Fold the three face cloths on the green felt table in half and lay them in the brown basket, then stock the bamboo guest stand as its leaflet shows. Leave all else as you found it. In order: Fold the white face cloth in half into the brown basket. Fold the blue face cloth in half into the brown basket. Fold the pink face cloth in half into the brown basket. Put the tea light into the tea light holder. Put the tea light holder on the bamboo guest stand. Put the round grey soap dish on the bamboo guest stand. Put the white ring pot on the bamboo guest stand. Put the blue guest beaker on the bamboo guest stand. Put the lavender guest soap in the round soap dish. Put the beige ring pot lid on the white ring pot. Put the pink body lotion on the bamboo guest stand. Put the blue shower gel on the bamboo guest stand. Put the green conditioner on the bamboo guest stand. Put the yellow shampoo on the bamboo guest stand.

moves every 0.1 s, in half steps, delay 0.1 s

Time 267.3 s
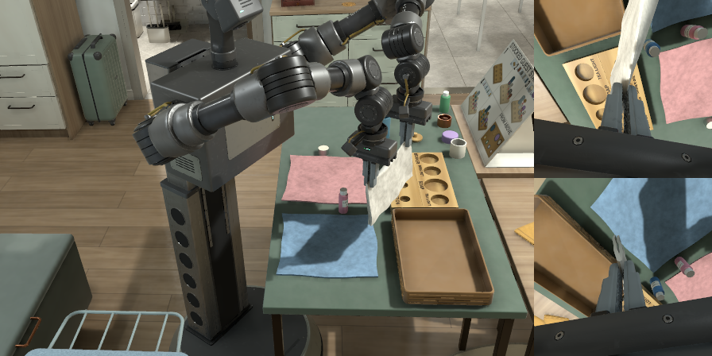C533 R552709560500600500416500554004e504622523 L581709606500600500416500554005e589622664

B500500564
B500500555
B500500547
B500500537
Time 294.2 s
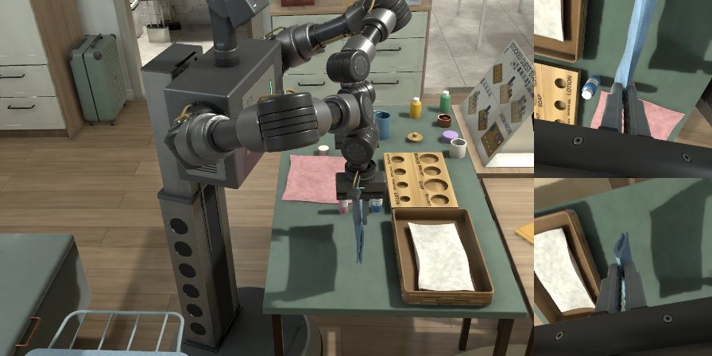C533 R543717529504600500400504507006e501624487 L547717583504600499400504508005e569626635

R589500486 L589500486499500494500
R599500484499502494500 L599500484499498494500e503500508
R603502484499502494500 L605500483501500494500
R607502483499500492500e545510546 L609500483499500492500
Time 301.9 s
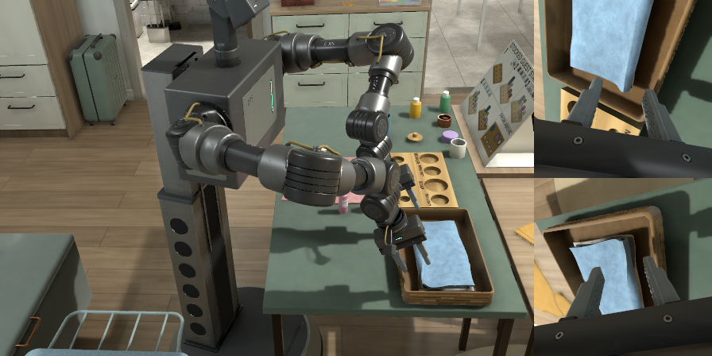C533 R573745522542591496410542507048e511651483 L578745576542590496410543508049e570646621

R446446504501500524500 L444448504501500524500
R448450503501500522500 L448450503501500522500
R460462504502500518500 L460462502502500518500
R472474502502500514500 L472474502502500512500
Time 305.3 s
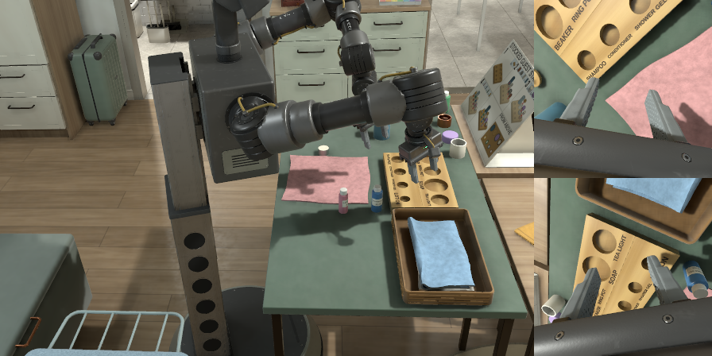C533 R594732597521597512415524453057e570638535 L568732645522597512415525453057e545635689

hold
R490500503500502500500 L495500505500502500500
R479500509498506502500 L488500514498506502500
R458500516498510502500 L475500526499510504500
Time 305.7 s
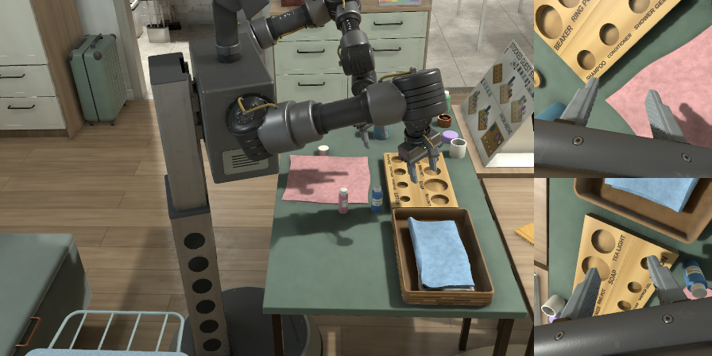C533 R593732597521597512414524454057e570638535 L568732645522597512414525454057e545635690

R443500522497516505500 L467502535497514506500
R426502531497520506500 L457502542497518506500
R412502535495522509500 L452504549497522508500
R402504538495524511500 L447504554497526508500
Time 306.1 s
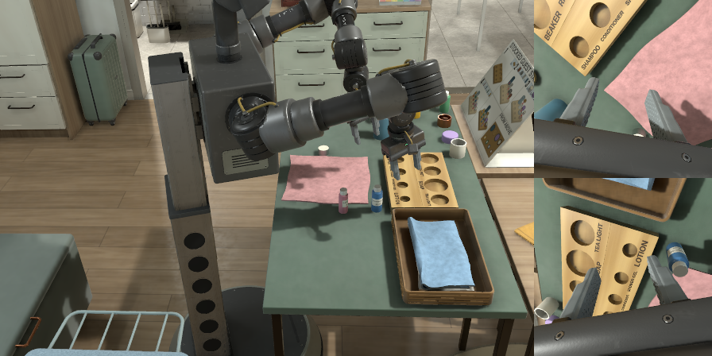C533 R581732602519598508409520464057e571636542 L561732653519598508409520463057e544635699

R397504541497526510500e499484583 L445504556495526511500
R395506543497528510500 L443504554498526512500
R393506543498528512500 L443506552498528512500e475500566
R395508541498526512500 L446508548499528510500
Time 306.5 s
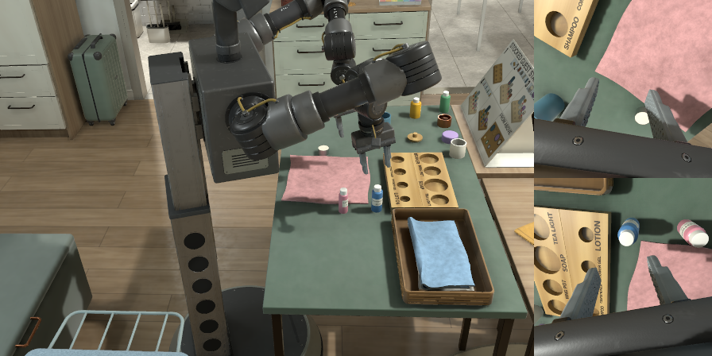C533 R560733611513599502403513481057e571633558 L550733664512599503403513481057e540635714

R402506536499526510500 L452506543499524510500
R413508530499524510500 L457508536499522510500
R427508524499520508500 L463508527499518508500
R444512518501514508500 L472512516501516506500
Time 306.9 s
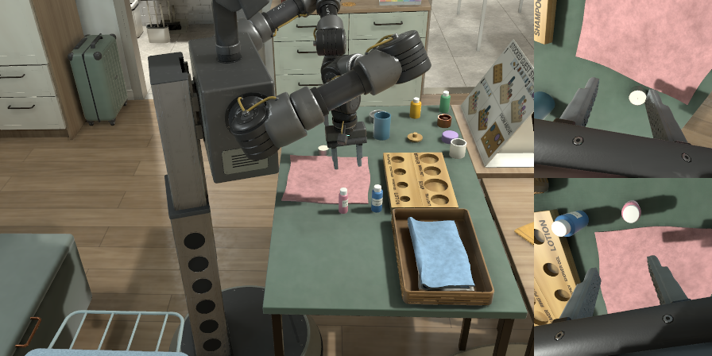C533 R541735618506600500400506498057e569634575 L540735672506600500400506498057e536636725

R459516510501512506500 L481516509501512506500
R468528502501510504500e498520531 L486528502501510504500
R472542500501508504500 L488540500501508504500
R474554500501508504500 L488554500501508504500
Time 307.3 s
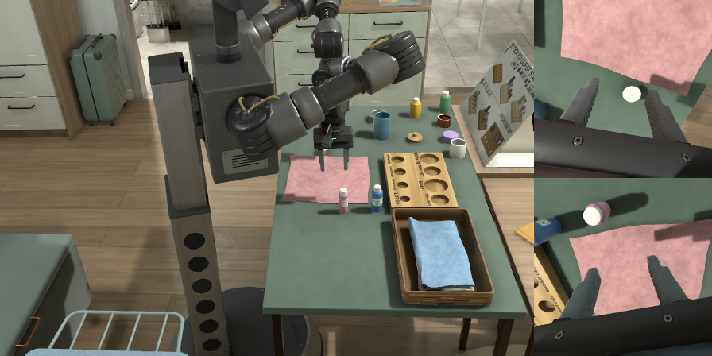C533 R533739620503600500400503506057e568637584 L536739674503600500400503506057e536640728

R476562499501508504500 L492562499500506502500
R480564499500506502500 L492564497500506502500
R484562498500504502500 L494562499500506502500e515552490
R488552500 L496554499
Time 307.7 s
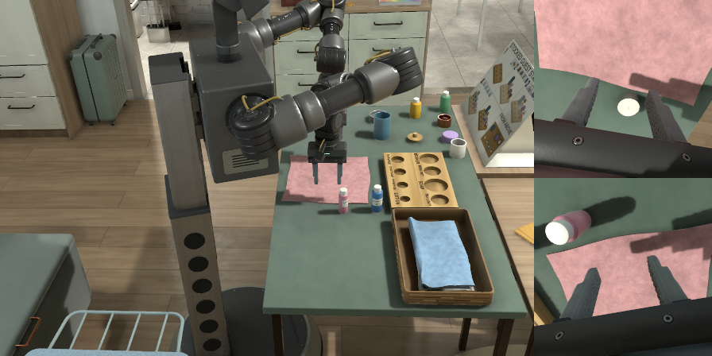C533 R528752620500600500401500511057e570649589 L534752674500600500401500511057e539651726

R494542499500502500500 L496544501
R498534498 L498534498
R500532500 L498530500
R500526500 L500524500
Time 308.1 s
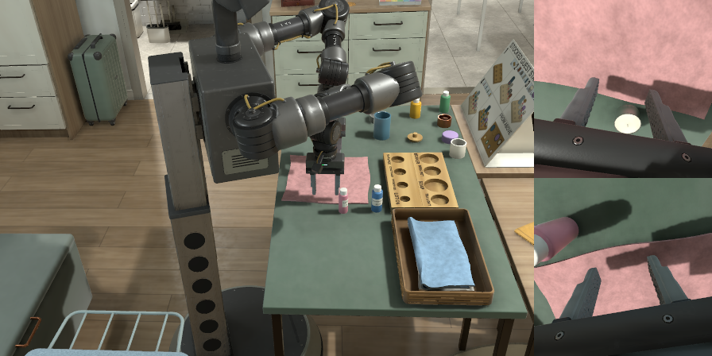C533 R527760620500600500401500512057e570659592 L534760674500600500401500512057e541659725

R500524500 L500522500
R500516500 L500516498
R500510500 L500512500
R500504498500500500497 L500506500
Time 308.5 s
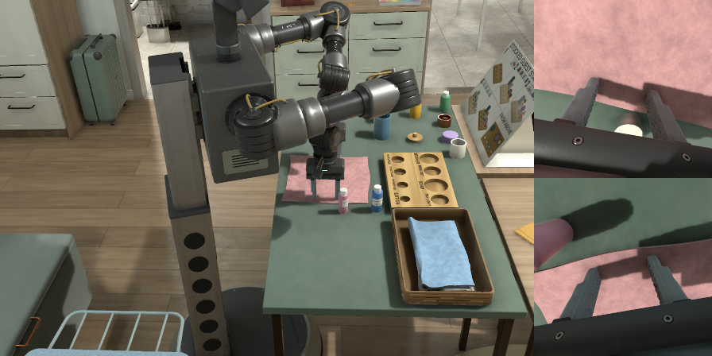C533 R527765620500600500401500512057e571663592 L534764674500600500401500512057e541664725

L500502500500500500497
L500502500500500500496
R500502500500500500496 L500502500500500500509
hold
